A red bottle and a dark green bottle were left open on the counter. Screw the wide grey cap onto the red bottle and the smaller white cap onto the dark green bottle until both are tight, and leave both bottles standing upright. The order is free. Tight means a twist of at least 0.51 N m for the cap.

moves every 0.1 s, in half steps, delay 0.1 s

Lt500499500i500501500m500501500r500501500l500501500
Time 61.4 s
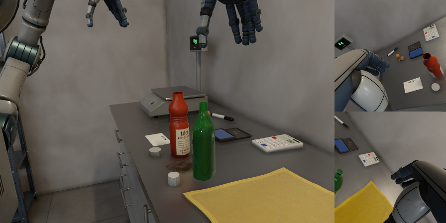C516 R529501381499600500579501562093t515490622i521603619m504605623r487605619l472601598e455486306 L457484450500600500421499438093t515510622i521397619m504395623r487394619l472398598e387504453

L504508496t500488500i500511503m500512500r500512500l500508504
L510520490r500512500
L522544479t500489500m500511500r500511500
L537568466t500488500i500509502m500512500r500510500l500505502
L544584459t500489500i500511501m500512500r500511500l500506502
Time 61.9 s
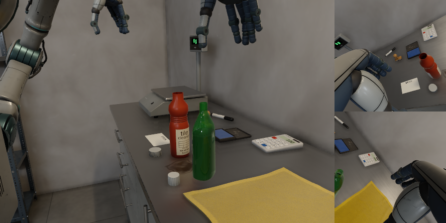C516 R529501381499600500579500562093t515490622i521603619m504605623r487605619l472601598e455486306 L461491446500600500421500438074t515497622i521407622m504408623r488408620l472406602e387506455

L545588457t500491500i500514501m500512500r500510500e518534522
L545588457500490500500t500494500i500510500m500505500r500509500l500504502e522524515
L545588457500476500500t500495500i500503500m500505500r500504500l500503501e521506503
L545586454499466499500t500495500i500502500r500503500l501505502e524490492
L545586454499464499500t500497499i500503499m500505499l501508502e529482486
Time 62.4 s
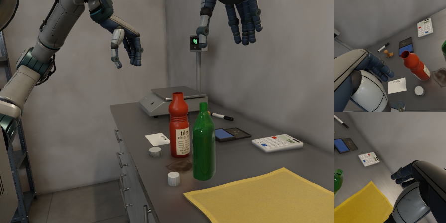C516 R529501381499600500579501562093t515490622i521603619m504605623r487605619l472601598e455486306 L473516434499600500429500429048t515484622i521422623m504422623r488421620l472414605e392513459

L544586456500464500500t500500499i500501500m500501500l500501500e539476482
L545586457500464500500t500501500i500501500l500504501
L545586457499464499500t501492499i500505500m500502500
L544586456499464499500t500501500i499500500m500499500l500501500
L544588456500464500500t500501500i500498500l500501500
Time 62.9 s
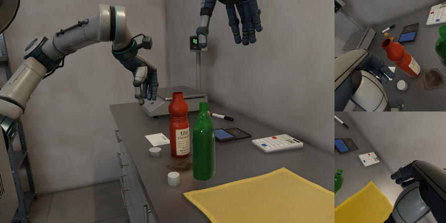C516 R529501381499600500579501562093t515490622i521603619m504605623r487605619l472601598e455486306 L486540422500600500459500409039t516479621i521426623m504425623r488422620l473420607e403505452

L544586456500466500500t499503501
L545588454500464500500l500502501e568460421
L545588457499464499500e566456403
L537582463499468499500l500501500e560468403
L527578471500470500500e553482413
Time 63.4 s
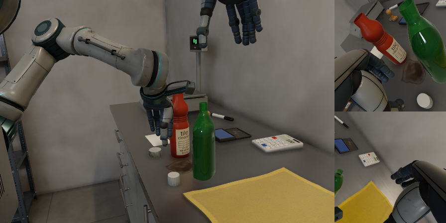C516 R529501381499600500579501562093t515490622i521603619m504605623r487605619l472601598e455486307 L498565410500600500492500400044t515482622i521423623m504423623r488422620l473421607e422495433

L518560484500478500500l500499500e540494436
L508538494499486499500e521498462
L501520499
L499508499500498500500
hold
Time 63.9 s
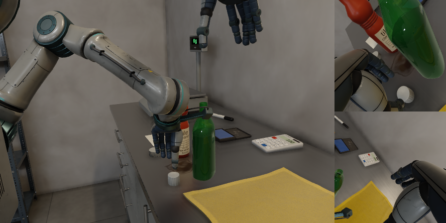C516 R529501381499600500579501562093t515490622i521603619m504605623r487605619l472601598e455486306 L501577407500600500507500400044t515482622i521423623m504423623r488422620l473421607e431493418

hold
hold
L499512501e501496490
L499530501e503494479
L497548500e510496468
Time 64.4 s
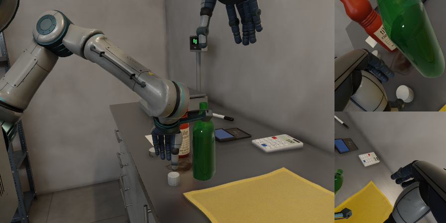C516 R529501381499600500579501562093t515490622i521603619m504605623r487605619l472601598e455486306 L501579407500600500507500400044t515482622i521423623m504423623r488422620l473421607e432492417

L497556500e513500463
L500546500e510502468
L500526500e508500480
L500512500e503498491
hold
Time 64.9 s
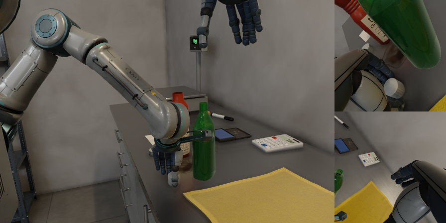C516 R529501381499600500579501562093t515490622i521603619m504605623r487605619l472601598e455486306 L500590407500600500507500400044t515482622i521423623m504423623r488422620l473421607e435492408

hold
Lt500493500i500506500m500506500r500507500l500506501
Lt500487500i500512500m500512500r500513500l500512501
Lt500494500i500508500m500506500r500506500l500506501
Lt501494498r500506499l500506500
Lt501489497i500505499m500501499r500504499l500504500
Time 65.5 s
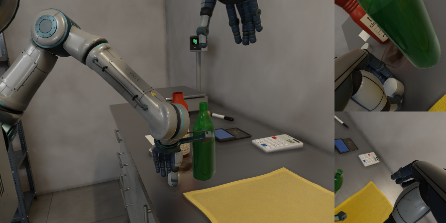C516 R529501381499600500579501562093t515490622i521603619m504605623r487605619l472601598e455486306 L500590407500600500507500400028t515474623i521431623m504431623r488432620l473430608e435493408

Lt501488496m500503499
Lt500494498i500505499m500502499r500502500
Lt501494498i499506499
hold
Lt501492499m500503500r500501500l500501500
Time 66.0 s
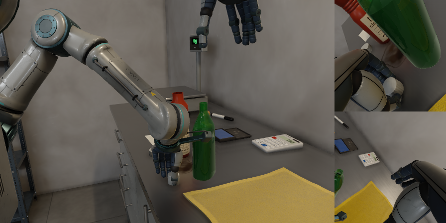C516 R529501381499600500579501562093t515490622i521603619m504605623r487605619l472601598e455486306 L500590407500600500507500400026t515472621i521431623m504431623r488436619l473434608e435493408

Li500506499
L500498500t501492498
L499486501e490490488
L500470503499502499500e479480481
L502442510e469476493
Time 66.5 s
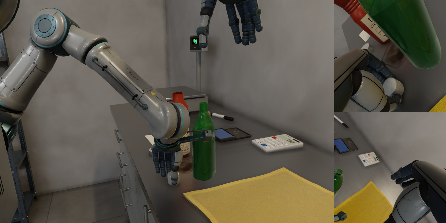C516 R529502381499600500579501562093t515490622i521603619m504605623r487605619l472601598e455486306 L500589407500600500507500400026t515472622i521431623m504431623r488436619l473434608e434492407

L505418521500504500500e464476510
L510412531e463480520
L511412538500504500500e465484522
L511414541500504500500e470488521
R500502500501500501500t500505500i500496501m500495500r500495500l500497502 L511414541500504500500e474490519
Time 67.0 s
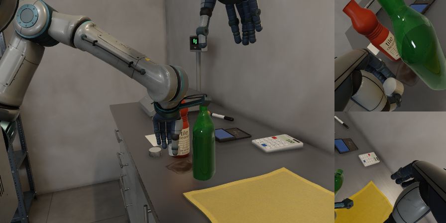C516 R529501381499600500579501562093t515490622i521603619m504605623r487605619l472601598e455486306 L502568414500600499504499400026t515472622i521431623m504431623r488436619l473434608e425486409

R497508500511498502500t500508501m500498500 L511414541503504500500e479494516
R494520503523496505500t500504500m500496500 L511416541503504500500e484496515
R492538503543496513500t500509501i500498501m500497500 L513416539500504500500e488498513
R486556506564498519500t501519501i500492502m500494501 L514416541500504500500t502492498m500503499e492500509
R482566508573504524500t500501500i500503499m500499500 L513416539e497502506
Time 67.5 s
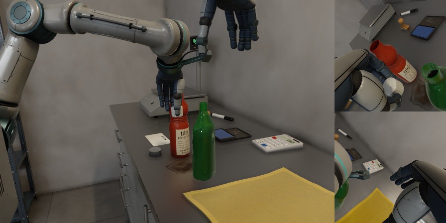C516 R527506382494598518578493563088t515497623i521599620m504601623r488600620l472598600e455485296 L505544425501600500500500400026t515472622i521431623m504431623r488436619l473434608e419484414

R479568511572510526500t500492499i500502500m500501500 L513416539i499507499e504502504
R479570513569520526500 L511426538t501490498e510504501
R477572516568528527500 L510442536t501489497i499508499m500503499
R475572518563536529500 L505468527t501488496i500509498
R475572518558544526500 L503490514t501493498i500507499
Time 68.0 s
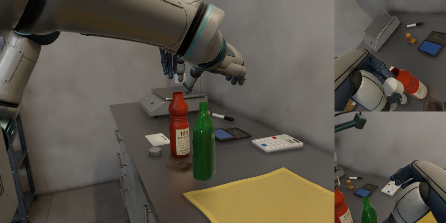C516 R521524388483563576589476539088t515496622i521599620m504600623r487600619l472598600e459493270 L509523436500600500499500400026t515472622i521431623m504432623r488436619l473434608e420485415

R472570518552552524500 L502502507
R471568519545556522500 Li499506499
R471568522539562520500 Lt500492498m501502499
R473570526532566516500
R481578529523556510500
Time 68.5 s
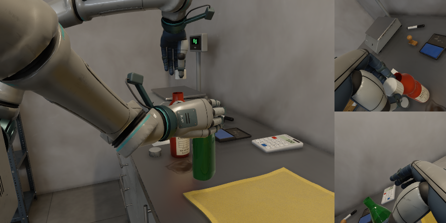C516 R514541393519521596598491483089t515496622i521599620m504600623r487600619l472598600e458487286 L509522437500600500499500400026t515473622i521431623m504432623r488436619l473434608e421485415

R490588532514542508500
R500584530507524504500
R508574524 L503500497
R509554517
R506534511
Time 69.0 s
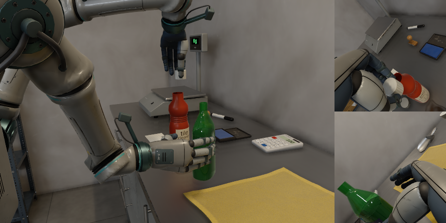C516 R514563400548512587588500452089t515496622i521599620m504600623r487600619l472598600e460493320 L509522438501600500499500400026t514472622i521431623m504431623r488436619l473434608e421485415

R502516507
hold
hold
hold
hold
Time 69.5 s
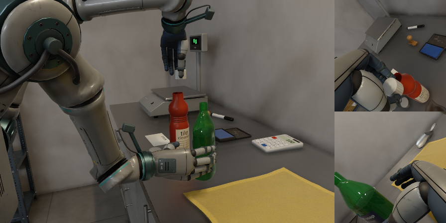C516 R514567402548512587588500452089t515496622i521599620m504600623r487600619l472598600e461496324 L509522438501600500499500400026t514472622i521431623m504431623r488436619l473434608e421485415

R509500514
R517502532
R526506551501502501500
R533508564t500505500i500495502m500495500r500494500l500496502
R537508569500500500500t500511500i500489503m500489500r500488500l501491504e531548523
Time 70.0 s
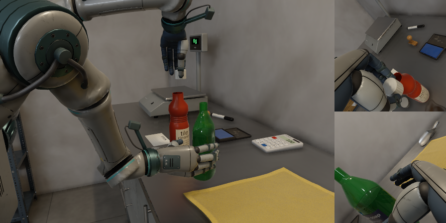C516 R518568408548512587587500451089t515496622i521599620m504600623r487600619l472598600e463500327 L509522437501600500499500400026t514472622i521431623m504431623r488436619l473434608e421485415

R536508567t500509500i500494501m500495500r500494500l501494503e535554519
R527506547t500508500i500496501r500496500l500496502e526542513
R515504528t500501500m500496500r500497500l500498501e516528506
R506500514t500501500i500499500m500496500l500499500
R500500506m500496500 Lt502492498i500506499m500503499
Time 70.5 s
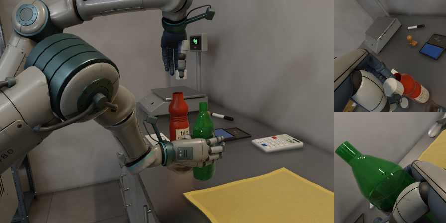C516 R526570422549512586587500451071t515506622i521591622m504593623r488591620l472591604e470511331 L510522437501600500499500400026t514472622i521431623m504431623r488436619l473434608e421486415

Rt500508500i500494501m500499500r500497500
Rt501518498i499489501m500497499l500499500
Rt501526496i499485501m500495499
Rt502524495i499486500m500494499
R500500500t502524493i500486499m500491499r500497500l500503499
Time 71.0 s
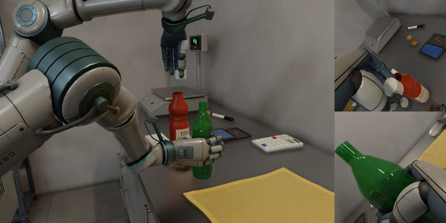C516 R526570423548512587587500451051t516518622i521582624m504586622r488586620l472589604e470512332 L509522437501600500499500400026t515473622i521431623m504432622r488436619l473434608e421486415

Rt502523493i500486499r500494500l500504499
Rt501523492i500486498m500493499r500493500
Rt502525491i500482497m500492499r500491500
Rt502525491i500481497m500492500r500492500l500499500
Rr500493499
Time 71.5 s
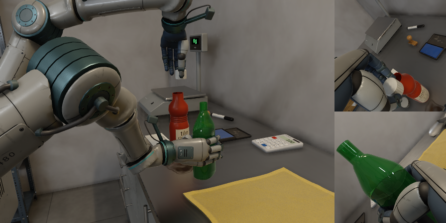C516 R526570423548512587587500451037t516525621i521577623m504576621r488579620l472593603e470512332 L509522437501600500499500400026t515473622i521431623m504432622r488436619l473434608e421486415

hold
Rt502525491m500496499r500495499l500503499 L504500493
Rr500496499l500504498 L511502483
L521504465
Rl499500500 L531506452
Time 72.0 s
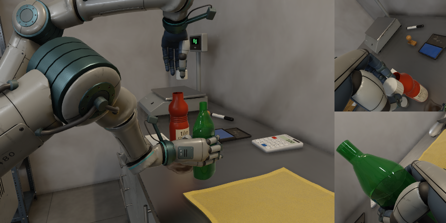C516 R526570423548512587587500451036t516524621i521576623m504574622r487577619l472595602e470512332 L510522436501600500499500400026t515473622i521431623m504432622r488436619l473434608e422486414

L535510448e537514472
L534514449e537516475
L525520461
Rr500497500l501501499 L517526472
L509526484
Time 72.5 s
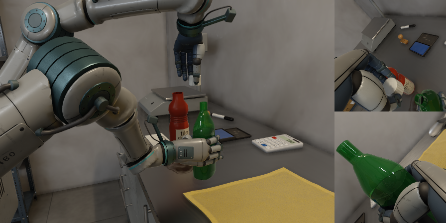C516 R526570423549512587587500451035t516524621i521576623m504574622r487577619l471595602e470512332 L519526423500600500499500400026t515473622i521431623m504432622r488436619l473434608e431489406

Rl500502499 L504518496
Rl500505498 L500508503
Lt500493498
L499500501
Rm500495498r501496499l500499500
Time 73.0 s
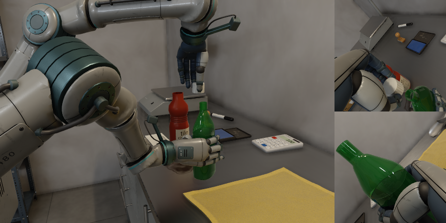C516 R526570423548512587587500451035t515525621i521576623m504574622r487577619l472600600e470512332 L520530421501600500499500400026t515473622i521431623m504432622r488436619l473434608e432490405

L500500500
Rl499500500 L503502497499500501500
L505504494
L505506494
L505506494
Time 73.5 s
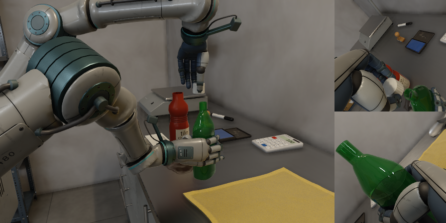C516 R526570423548512587587500451035t515525621i521576623m504574622r488577619l471600599e470512332 L521530420500600500499500400026t514473622i521432623m504432622r488436619l473434608e433490405

L505506494
L505506494
L505506494
L504506496
L503508497
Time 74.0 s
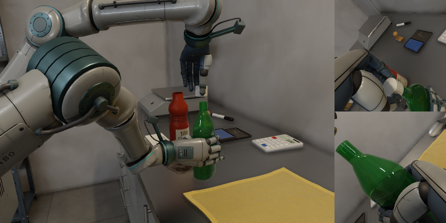C516 R526570423548512587587500451035t515525621i521576623m504574622r488577619l471600599e470512332 L522532418500600500499500400026t514473622i521432623m504432622r488436619l473434608e434491404

L504510498
L503510500
L501510499
L500510500
L500508500
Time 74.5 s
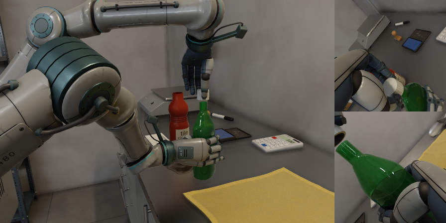C516 R526570423548512587587500451035t515525621i521576623m504574622r488577619l471600599e470512332 L523534418500600499499499400026t514473622i521432623m504432622r488436619l473434608e435492404

L500506500
L500504500
L500504500
L499504501
L499504501
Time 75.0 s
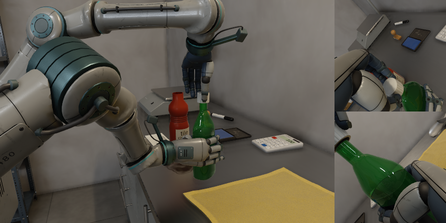C516 R526570423548512587587500451035t515525621i521576623m504574622r488577619l471600599e470512332 L523536418500600500499500400026t514473622i521432623m504432622r488436619l473434608e435492404

Lt502492498m500502500
L500504500
Rt503524492r499497500l501500500 L500504500
L500508500
L500510500
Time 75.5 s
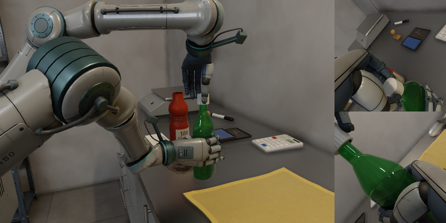C516 R526570423548512587587500451035t515525621i521576623m504574622r488577619l471600599e470512332 L523537418500600500499500400026t515473622i521432623m504432623r488436619l473434608e435492404

L500510500e500502508
L500512500
L501512501
L500510500
L500510500
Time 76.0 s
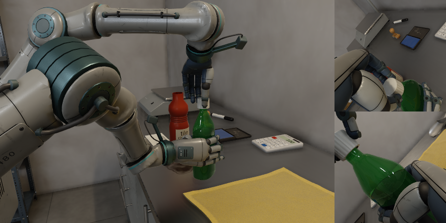C516 R526570423548512587587500451035t516524621i521576623m504574622r487577619l472600599e470512332 L523540418500600500499499400026t515473622i521432623m504432623r488436619l473434608e435492405

L500510500
hold
L500498500t500490498i500507499m500503499
hold
L501502501t500488497i500509498m500504499r500501500l500501500
